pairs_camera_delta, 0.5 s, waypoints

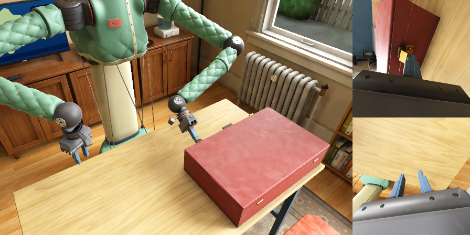R -364 153 992, -1 78 63, -45 56 -70, 33. L 100 111 1212, 47 85 -24, -31 42 86, 0. Base. Camera 939, 1 -78 -63

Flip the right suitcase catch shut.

R: position x=+0 y=+0 z=+0 | L: position x=+4 y=+0 z=-9 rotation rx=+0.0 ry=+0.0 rz=-0.6 | base forward=+0 left=+0 turn_left=+0.0
